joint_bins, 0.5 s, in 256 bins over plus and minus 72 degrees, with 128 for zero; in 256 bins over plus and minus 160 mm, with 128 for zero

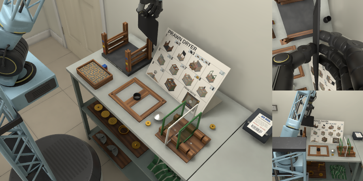R joints 40 28 31 98 2 49 3, 741 -127 354, 18 23 -96, 95 -31 10, 0, tips 0 -12 175, 30 9 177, 0 9 178, -30 9 178. Torso joints 590. Camera -138 -921 1066, 47 48 -74, 71 -71 0

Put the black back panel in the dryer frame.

115 135 133 120 121 131 128 0 128 128 129 128 128 128 128 128 128 128 127 127 128
